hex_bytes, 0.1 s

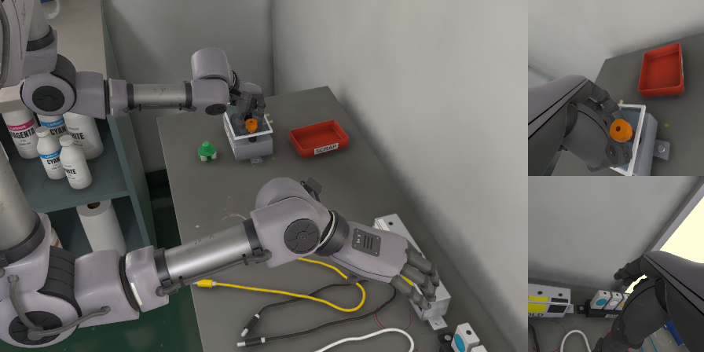R 164 654 501, 29 95 5, 93 -27 -24, 96, tips 15 -12 123, 26 105 124, 5 106 125, -16 106 122, -40 102 103. L -68 740 1044, -1 100 0, -55 0 -84, 22, tips 14 -20 124, 23 -72 125, 5 -44 74, -11 -40 66, -27 -38 59. Base. Camera 838, -3 66 75, 100 5 0

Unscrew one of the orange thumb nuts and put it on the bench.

8008008008008008000008008008008008008008008008008008008008008008007FB7F57FA8027F9A96C45800800800800800800800800800800800800800800800800800800
